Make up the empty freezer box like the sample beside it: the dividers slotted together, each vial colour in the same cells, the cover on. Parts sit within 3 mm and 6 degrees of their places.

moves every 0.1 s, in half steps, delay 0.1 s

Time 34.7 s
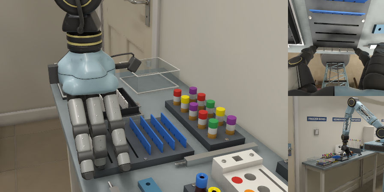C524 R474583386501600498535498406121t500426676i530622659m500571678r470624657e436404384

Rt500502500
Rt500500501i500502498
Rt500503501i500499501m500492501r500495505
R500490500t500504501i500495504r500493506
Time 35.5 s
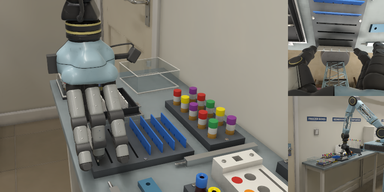C524 R474575386501600499535498406118t500427676i530613666m500568678r470610669e431399382

R493466541i500492505r500501499e460482523
R491482565e466496541
R490496582i500495503e469508555
R487502593e469514559
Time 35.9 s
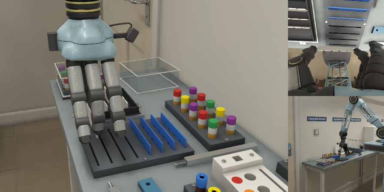C524 R472571397501600499535498406117t500427676i530606671m500568678r470606671e425396386

R487502598i500496502r500504497e469516559
R486502596e470516556
R488502595e470518552
R487502586i500498501e473518545
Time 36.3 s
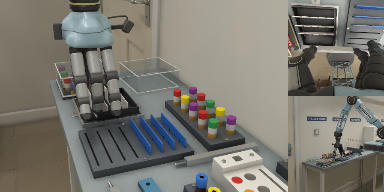C524 R469571420500600498535498406117t500427676i530601673m500568678r470606672e416401403

R491500572e479514535
R494500550e486510524
R496502530e492506514
R498500513503500501500e498502504
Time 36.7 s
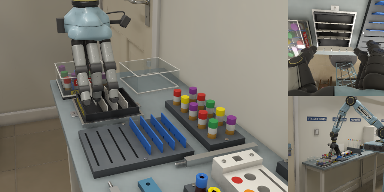C524 R467572432501600498535498406118t500427676i530600674m500568678r470605672e412403409

Re502500499
hold
R500500500
hold
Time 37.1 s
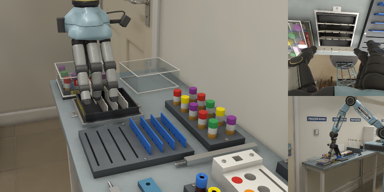C524 R467571433500600499535499406118t500427676i530600674m500568678r470605672e412403409

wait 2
R500506500501500502500
R498512501505498504500
R500514500506498503500
R500512500506500503500
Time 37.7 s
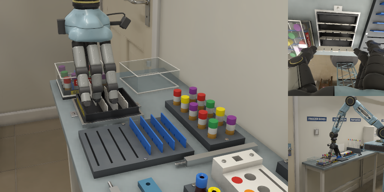C524 R467573433498600501536501407118t500427676i530600674m500568678r470605672e416404407

R500512500
R500514500503500501500
R501512497
R500508496
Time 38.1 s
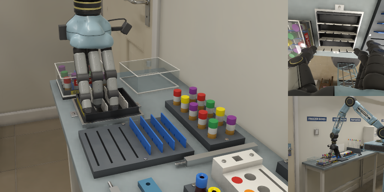C524 R467576433497600504536504407118t500427676i530600674m500568678r470605672e419406406

R501504495
R501502495
R502502496497500499500
R500502500494500497500
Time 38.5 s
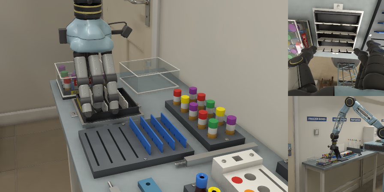C524 R467577432497600504536504407118t500427676i530600674m500568678r470605672e420406406

R499504505492500498500
R499506505494500497500
R498510501496500498500
R498512501497500499500
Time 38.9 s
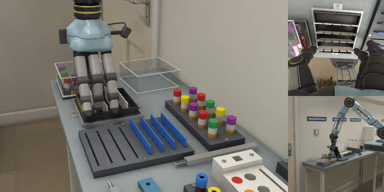C524 R467578433500600499536499407118t500427676i530600674m500568678r470605672e416408411

R500510500
R500510500
R500506500
R500504500
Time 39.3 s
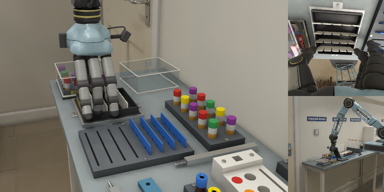C524 R467581433499600498536498407118t500427676i530600674m500568678r470605672e417410413

hold
R500502500
hold
hold
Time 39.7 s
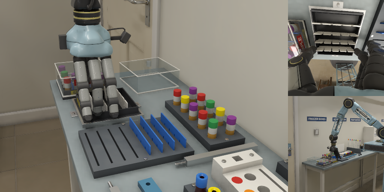C524 R467581433499600498536498407118t500427676i530600674m500568678r470605672e417410413

Rt500504501m500493501r500504497
R500500500t500501500m500498500r500502499
R500498500t500499500m500501500r500501500
hold
Rt500499500m500501500
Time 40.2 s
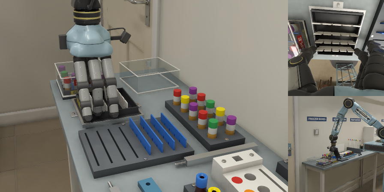C524 R467581433499600498536498407119t500426676i530600674m500569678r470605672e417410413

Rt500499500m500501500r500499500
Rt500498500i500502499m500502500r500500501
Rr500499501
Rt500497500i500510494m500503500r500508495
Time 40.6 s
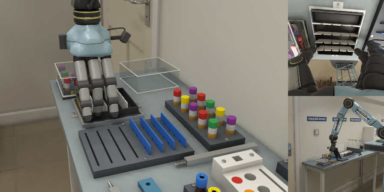C524 R467581433500600498536498407123t500424676i530600674m500571678r470606672e417410413

Rt500496500i500516490m500505500r500510493
R500498500i500516489m500505500r500515488
R500486500i500514490r500511492
R500474500r500509492
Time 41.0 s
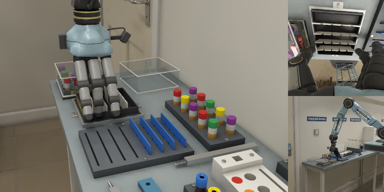C524 R467581433500600498536498407131t500421676i530614665m500575678r470614666e417410413

R501468495500496500500i500505496r500505496
R506470490500490500500t500501500i500502498r500505496
R511478487500472500500t500502500r500503497
R513486483501454502500i500504497
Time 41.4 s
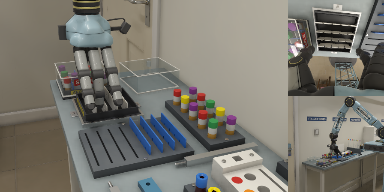C524 R468574432500600498542498409132t500420676i530621660m500576678r470623658e415405409

R517492477501442502500r500502498
R523494471501436502500i500503497r500505496
R523496471501432502500
R524496473500432500500r500503497
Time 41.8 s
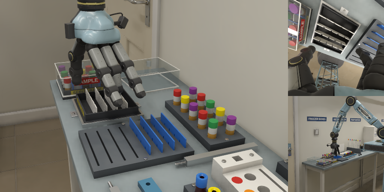C524 R471572427500600498573499432131t500422676i530624657m500576678r470622660e420403402

R523498471502434499500
R521498472503434501500
R523498471501434502500
R524498470501434502500
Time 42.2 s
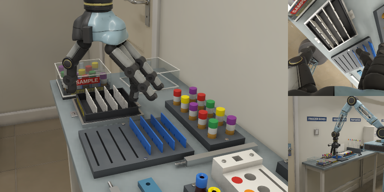C524 R476572421501600499598499478131t500422676i530624657m500576678r470625657e428402392

R523498471501432502500
R523500471501434502500
R523500471501434502500e536504442
R523500471502434499500
